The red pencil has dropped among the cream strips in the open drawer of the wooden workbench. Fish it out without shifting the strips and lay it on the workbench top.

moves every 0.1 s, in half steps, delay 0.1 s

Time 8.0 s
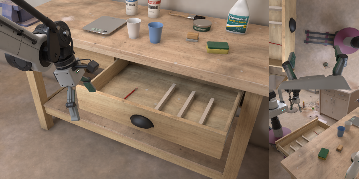C535 R459638427526597497478503403126e415508331

hold
B505500500
B518500500
B532500500
B539500500
B533500500
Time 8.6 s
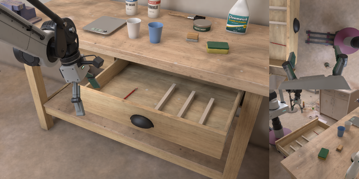C535 R463638434526597497478503403126e418508336

B517500500
hold
hold
hold
hold
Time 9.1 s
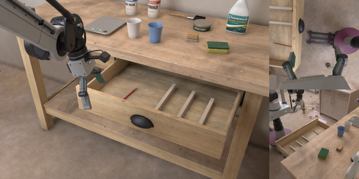C535 R466638440526597497478503403126e422508344

hold
hold
R505500516502494499460
R512500535503488498460
R523500565507474496460
R533500590509460492460
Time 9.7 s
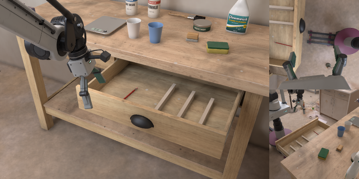C535 R466638442526596498480504402119e422509345

R542504612512446488460
R546512626514434485460
R547522633515426479460
R547532633517422474464
R545544629518420468500
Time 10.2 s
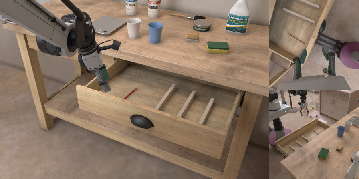C535 R474639463531594515516511402050e426512356

R544552627516420465500
R543564621517424462500
R541574618514430461500
R538586610513438459500
R537592604511446463500
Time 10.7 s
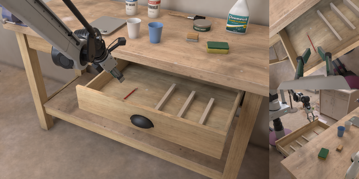C535 R483650488536583542566510425028e432520374

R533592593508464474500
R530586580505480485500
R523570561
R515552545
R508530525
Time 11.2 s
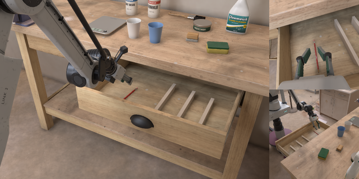C535 R489667506538574555583500444028e439535394

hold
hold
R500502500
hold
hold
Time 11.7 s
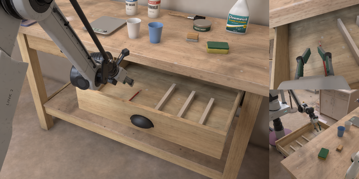C535 R490671509538574555583500444028e441539397

hold
hold
R513502494
R529506490
R551510481
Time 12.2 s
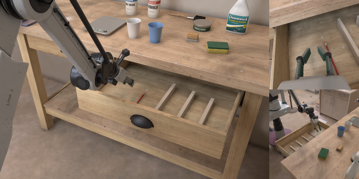C535 R491671509538574555583500444028e441539397

R569518475500498500500
R572534473
R567552476
R546562484
R525560492
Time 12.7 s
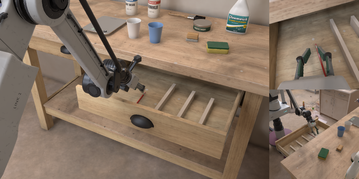C535 R504677504537574556583500445028e448542398

R511548496
R502536499
hold
hold
hold
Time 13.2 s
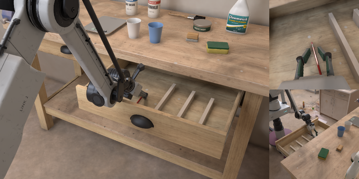C535 R506685504537574556583500444028e452548402

R500504500498500501490
R500504500498500501490
R500504500498500501490
R500504500500500500491
R500504500500500500491
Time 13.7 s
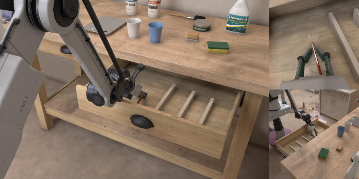C535 R506685503537574556583500445015e452548402

R500504500500500500489
hold
hold
R501502502
R502492503
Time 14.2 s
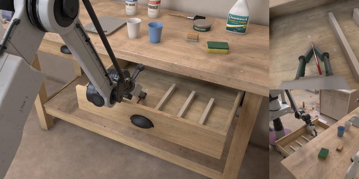C535 R506685503537574556583500445007e452548402

R503478505
R504456507
R503434510
R506408513
R509386518
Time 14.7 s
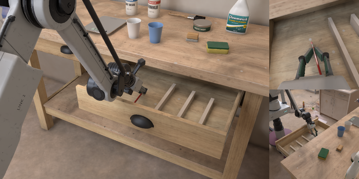C535 R506678505537575555583500445007e451545399

R510372520
R513364522
R516364526
R522366529502502499500
R530380534
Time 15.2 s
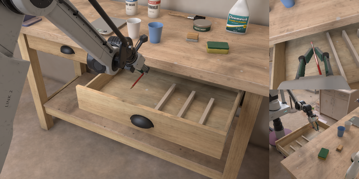C535 R509653509537575555583500444007e446533388

R536396537
R537422534
R533446527
R522470517
hold
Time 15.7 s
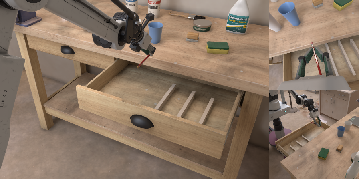C535 R515635515537575555583500444007e444528383

hold
hold
hold
R513500511500506500500
R528500523498512501500
R554502542497524502500
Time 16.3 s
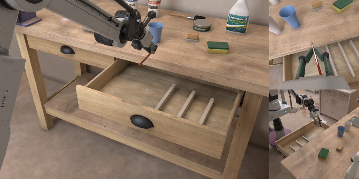C535 R517634516538574555582500443007e445529383

R572502557497534502500
R584500566497542502500
R587500567498548501500
R586500565500550500500
R586500565501550497500
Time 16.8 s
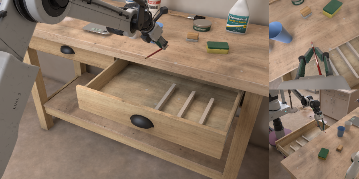C535 R531634528548577542566500424007e450539394

R588500568502550496500
R588502568501550495500
R583510564501544495500
R575520558501536495500
R565530550504528495500
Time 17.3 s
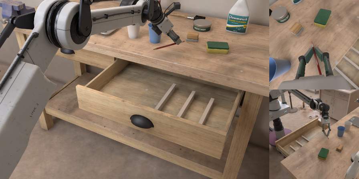C535 R548635541560576524538499407007e457562410

R549542538
R533550524502510496500
R517546513
R509534506
R502520503500500500500
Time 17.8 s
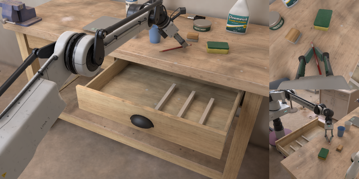C535 R556643547564574519528500404007e462587420

R500510500
hold
hold
hold
R500500500500500500530
